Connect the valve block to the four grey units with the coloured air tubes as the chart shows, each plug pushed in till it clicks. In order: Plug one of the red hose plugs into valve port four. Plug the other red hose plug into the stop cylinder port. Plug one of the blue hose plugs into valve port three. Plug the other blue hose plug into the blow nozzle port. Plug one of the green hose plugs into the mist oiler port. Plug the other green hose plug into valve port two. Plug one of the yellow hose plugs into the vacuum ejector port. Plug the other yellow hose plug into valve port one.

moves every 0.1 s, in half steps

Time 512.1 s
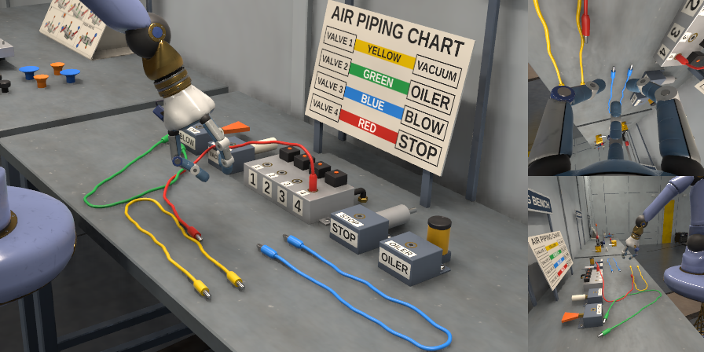C523 R479642589543590490588460524036t500474647i523513647m477513647e390536581

R498552499483474525500
R498552499483472523500
R499552497485472524500
R499550497488474528500
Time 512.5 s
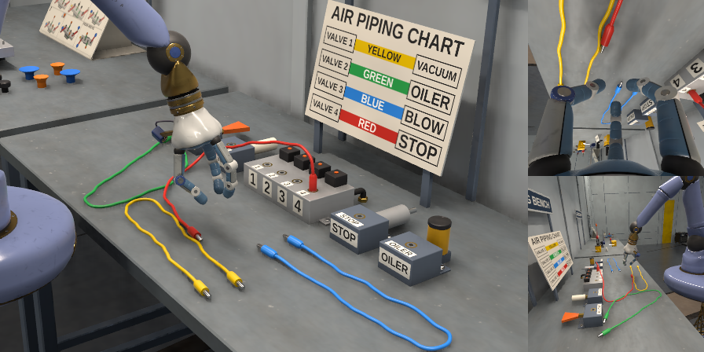C523 R478654589529594485587480545036t500474647i523513647m477513647e400540590

R499550497490474528500
R498546499493476525500
R498528499497486516500
R500510500
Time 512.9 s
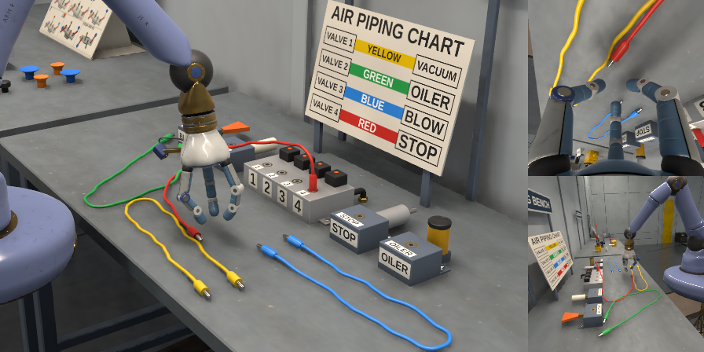C523 R478663588515597483581498559036t500474647i523513647m477513647e410545593

R500500500
hold
hold
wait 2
R501498498498500499500
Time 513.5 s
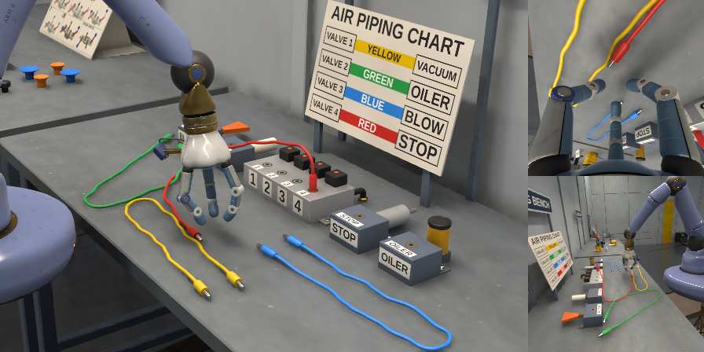C523 R478663588515598483581498559036t500474647i523513647m477513647e411545593

hold
hold
hold
R509524493507502490500
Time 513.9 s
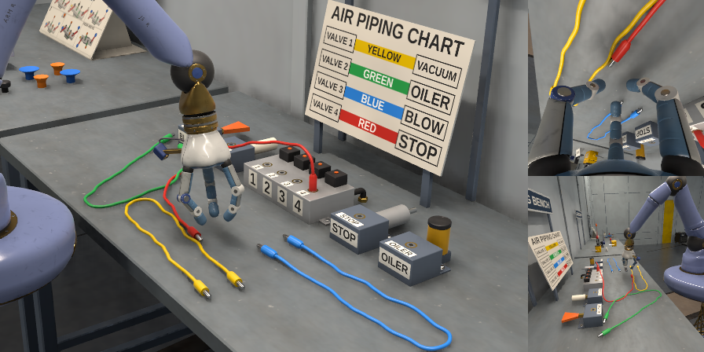C523 R478663588515597483581498559036t500474647i523513647m477513647e410545593

R516550489513504480500
R511552490510504482500
R502538494
R488520497
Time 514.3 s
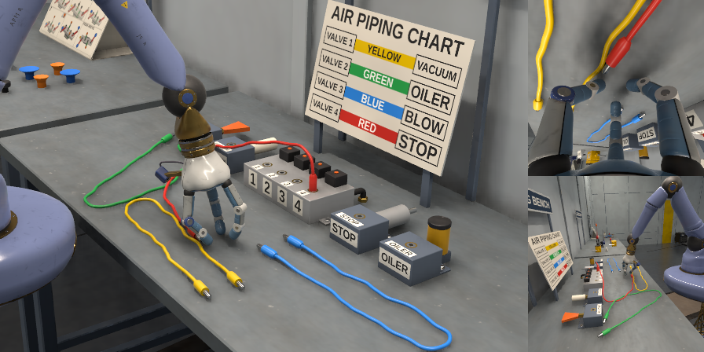C523 R480672587525596488581486557036t500474647i523513647m477513647e415548594

R476508496
R467502501
R463502510
R469502521
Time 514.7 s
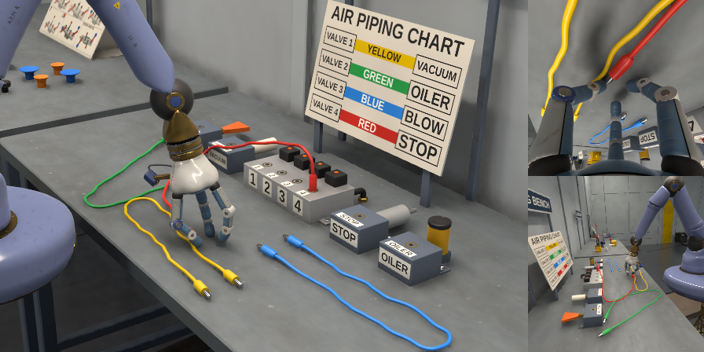C523 R475673587525596488581486557034t500476646i521513646m477513647e412546594

R475502528
R479502534t500497501i501500501
R479502534499500502500
R489502526494504513500
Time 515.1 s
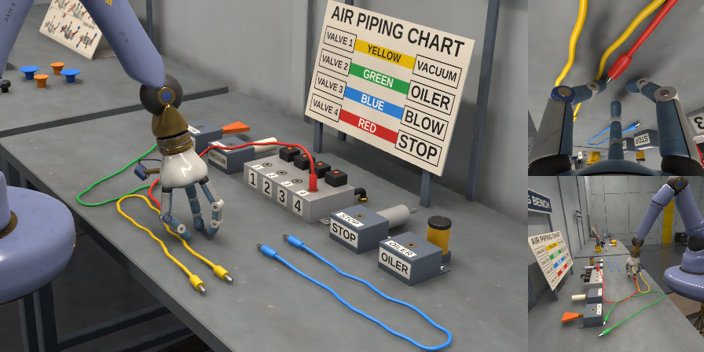C523 R470673594525596488581486557034t500475646i521512646m477513647e408546598

R499504517489506521500i502501501
R502504510491504516500i503501501
R500502504497502507500i505502502
hold
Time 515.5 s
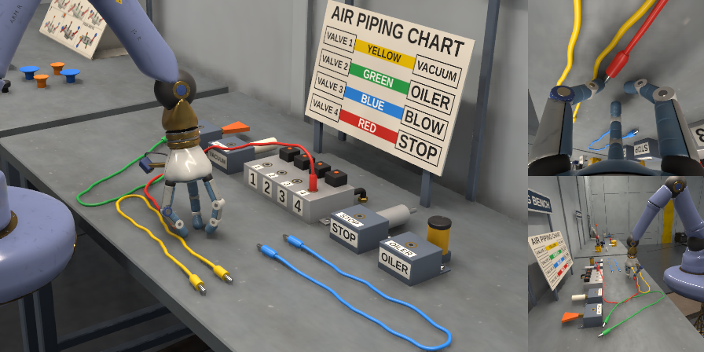C523 R469673596515597482584498555034t500473647i519511645m477513647e410548601

Ri507503502
R498502499501500498500t500501500i508503502
R500502496507498488500i508504503
R500500491511496481500i509504503
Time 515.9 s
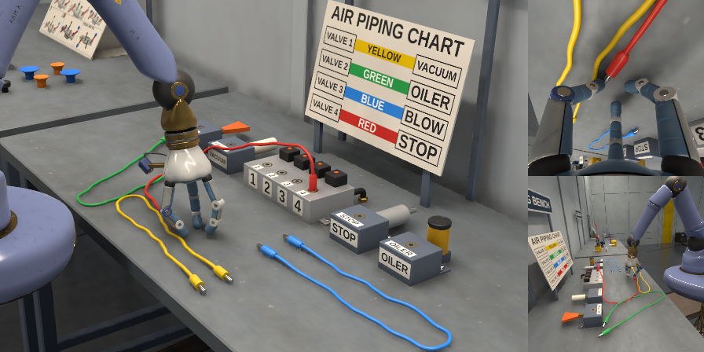C523 R469673596518597484583494555034t500473647i520511645m477513647e409548600

R495500487509496484500t500501500
R489502484i507504502
R483504484
R477504483t500499500
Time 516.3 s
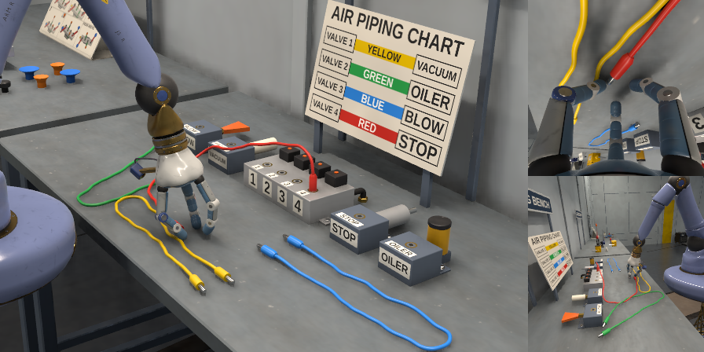C523 R468673593525596489581486556038t500475647i525517647m477513647e407545596

R483504488i503498501
Ri503496501
Ri502495501
Rt500499500i502494501
R497504501i501494501
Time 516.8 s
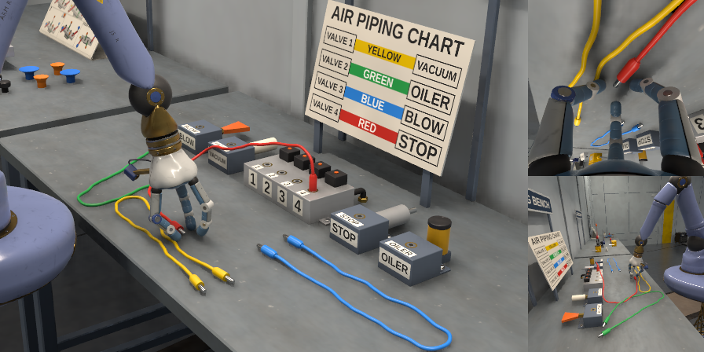C523 R466673592525596489581485556038t500475646i524517647m477513647e406544596

R493500510496498505500i501493500
R490498524492498508500
R486498533492498509500i502496500
R485498535493498510500
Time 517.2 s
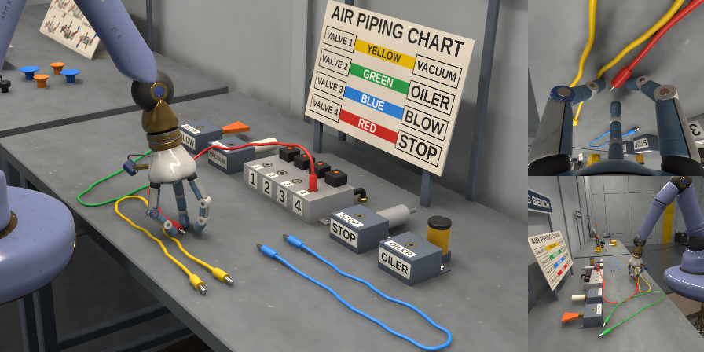C523 R464672596521597486581491557036t500474646i524510647m477513647e405545599

R486500533495498511500i501500500
R487500529496498509500i498503500
R491504516
R496508505
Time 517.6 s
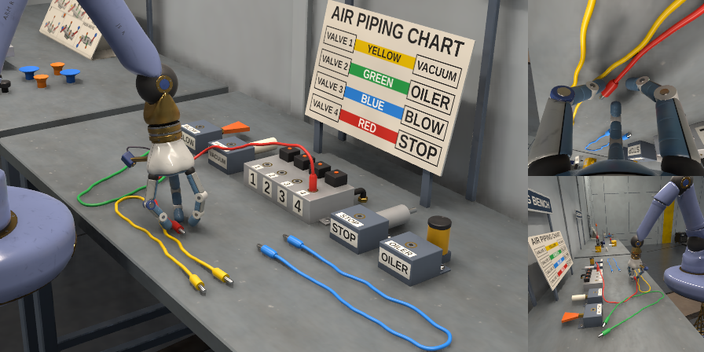C523 R461673602515597483581497559035t500474646i523511647m477513647e404546602

Ri499502500
Ri500502500
hold
R502506501498500499500i501502501
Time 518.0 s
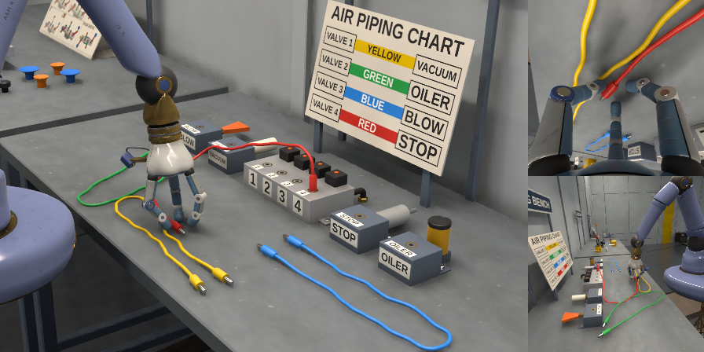C523 R461673602515597483581498559034t500475646i521512646m477513647e404546602

R502504501
Rt500500501i502502501
Rt500500501i502503501
Rt500502501i500501501m503499500
R500504500t500505500i497498501m505497500
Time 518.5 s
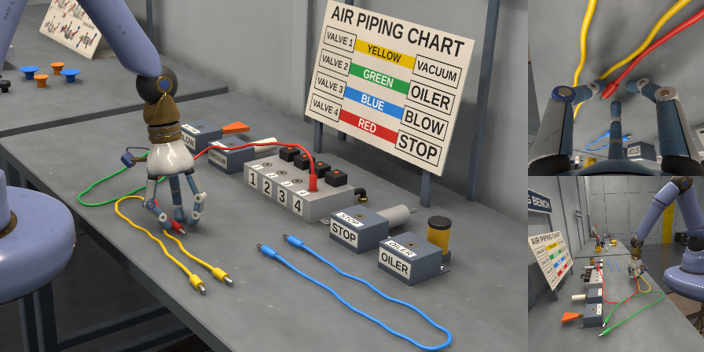C523 R461673602515597482581498559033t500475647i521513646m479512647e404547603

R500502500t500505500
R500504500t500506500i496497501m505497500
Rt500505500i496497500m505497500
R502506501t500501500i495497500m505497500
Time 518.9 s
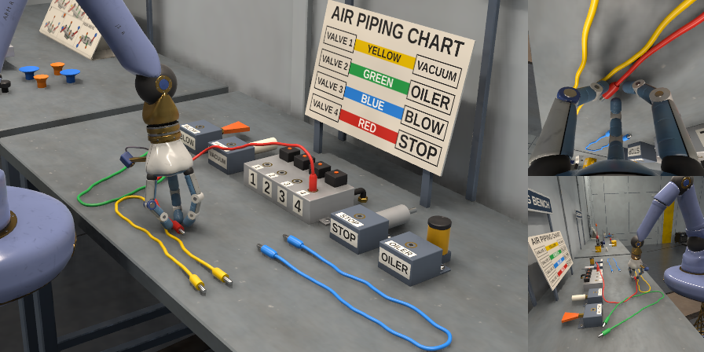C523 R460673602515597482581498559022t500480647i516509647m484509647e404547603

Ri495497500m505497500
Ri495497500m505497500
R502508501i495497500m505497500
Ri495497500m505497500
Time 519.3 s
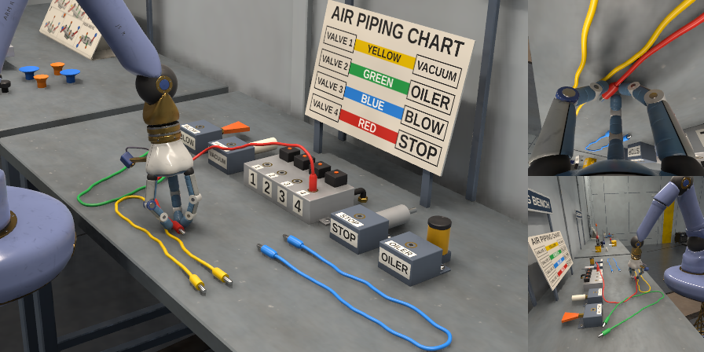C523 R460673602515597482581499559014t500479647i511506647m490506647e404547603

Ri495497499m505497499
Ri499499499m506497499
Rm506497499
Rt500506498i491494495m508495495
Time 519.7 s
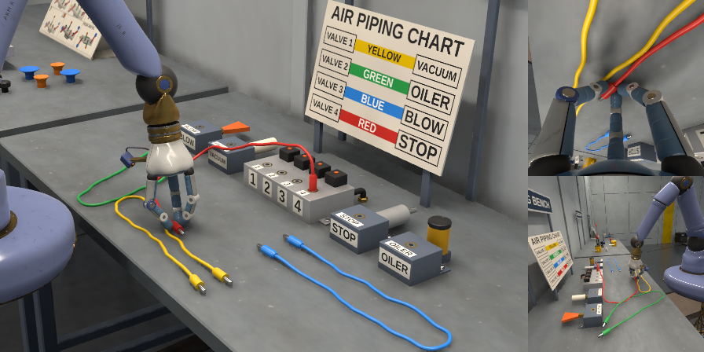C523 R460673602515597482581499559010t500479647i509505647m495504647e404547603

Rt500520490i475486482m522487481
R502498501t500531482i464479467m533481466
R502484501t500526486i470483474m529484473
R501458498t500521489i475485479m524486478
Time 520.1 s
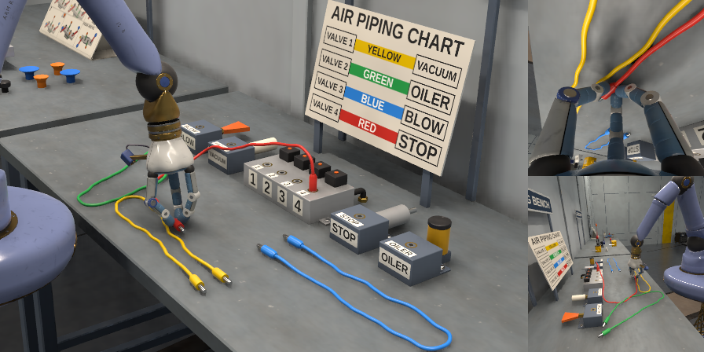C523 R461671602515597482581498559004t500482645i506504646m496503646e403546602

R499442497t500516492i479487485m520488484
R500458500t500512494i484490489m515490488
Rt500504499m515495491
Rt500506498i483494490m517494490
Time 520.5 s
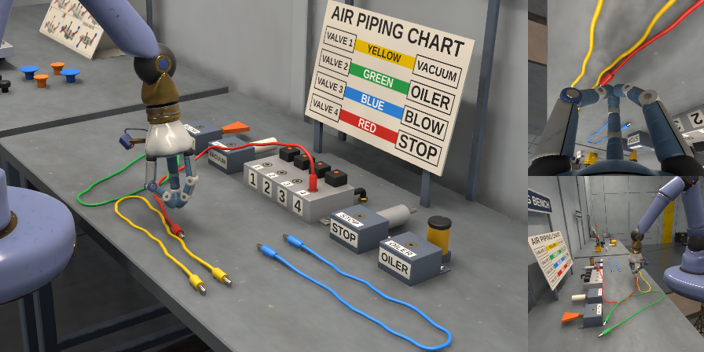C523 R461664602515597483581498559000t500488643i506499645m495499645e399542597

Rt500497504i498503502m501503502
Rt500498503
Rt500500502
Rt500504501
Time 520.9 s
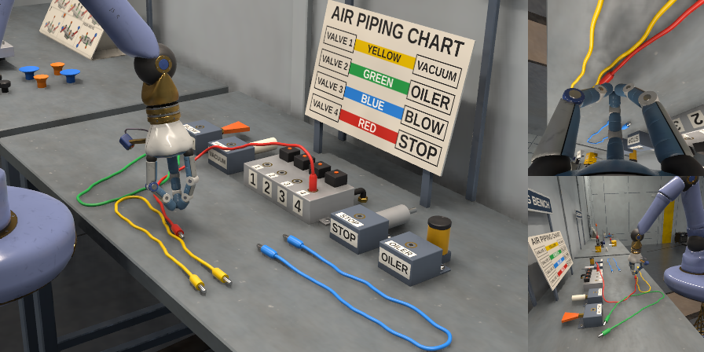C523 R461664602515597483581498559002t500487646i507503648m493501648e399542597

R500502500
Rt500505500i497499499
Rt500506500m503500499
Rt500506500
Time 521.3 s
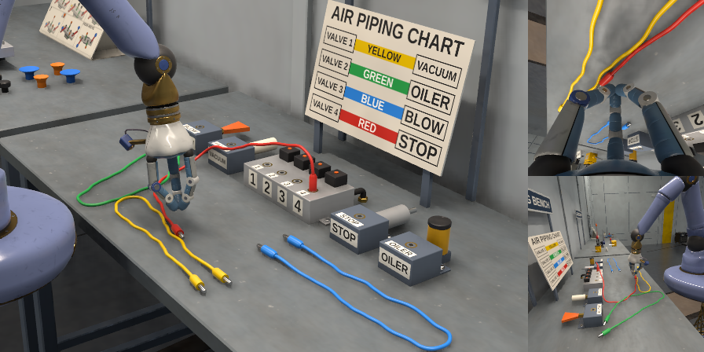C523 R461664602515597483581498559000t500491648i507504648m493503648e399542597

Rt500509495i487493492m514494492
R501500494500504500500t500506495i489494493m511494493
R503500482500514500500t500496498i500500497m500500497
R505502478500516500500t500486500i512507499m488508499
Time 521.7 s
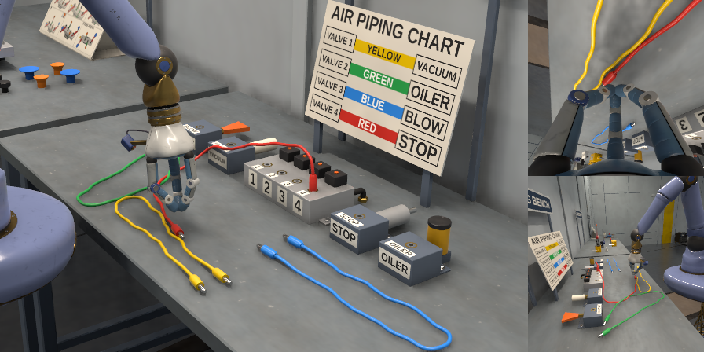C523 R461664600514597482584498554001t500490646i507503646m493503647e399543597

R504502486500510500500t500483501i516510500m484511500
R502500496t500487501
Rt500494500
hold
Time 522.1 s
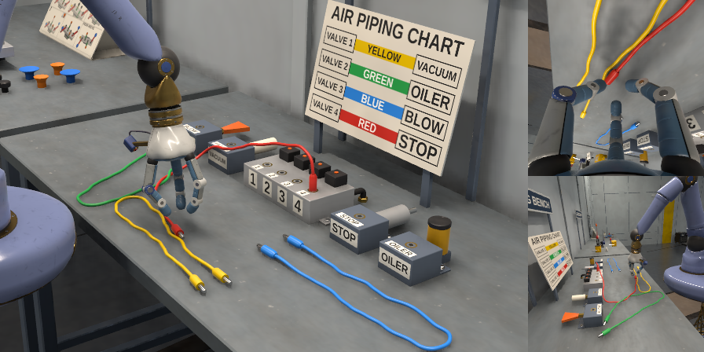C523 R461664599514597481586498551034t500475647i522513647m478513647e400543597

hold
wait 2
R501518498500502500500
R503536499500504500500
R502538501
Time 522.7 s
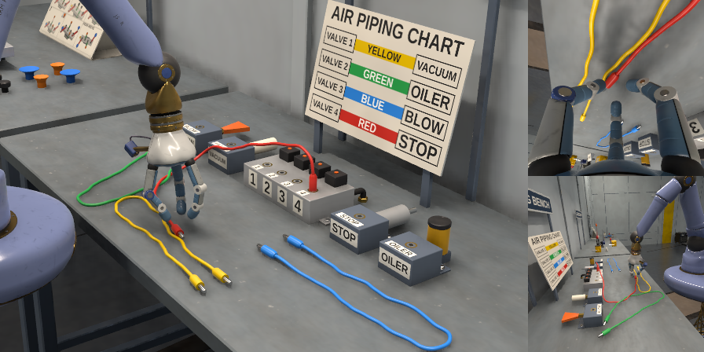C523 R462668599513597481586498550035t500474647i522513647m478513647e402545600

R502528501
R507514503502498501500
R516506509502496501500
R523500512500496500500
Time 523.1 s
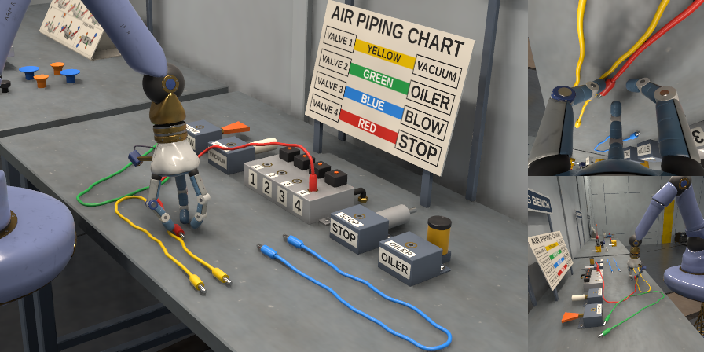C523 R463672600513597482586498551035t500474647i522513647m478513647e406547602

R523500512500496500500
R524500510500496500500
R520500509501496498500
R509502504501496498500
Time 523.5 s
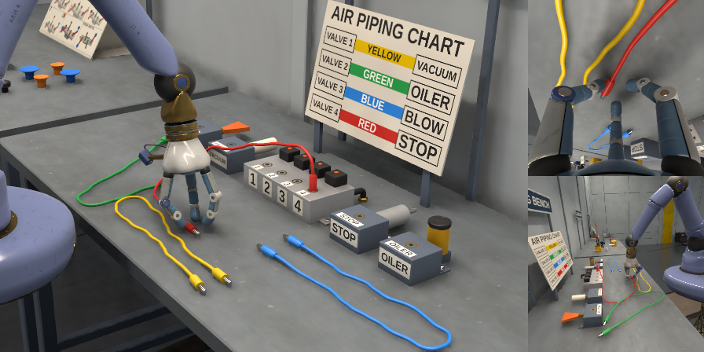C523 R468672602514597482585498553035t500474647i522513647m478513647e408549603

R494504498
R491506496
R496508498
Ri501500500
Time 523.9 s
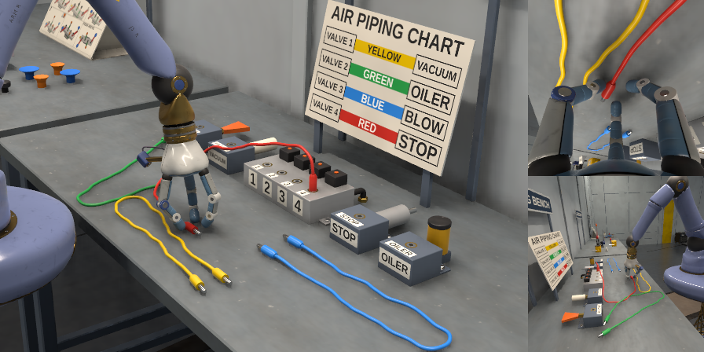C523 R467673602515597482584497554034t500474647i521513646m478513647e408549603

hold
Ri503500501
hold
R499502497500498500500t500503500i500499501m503498499
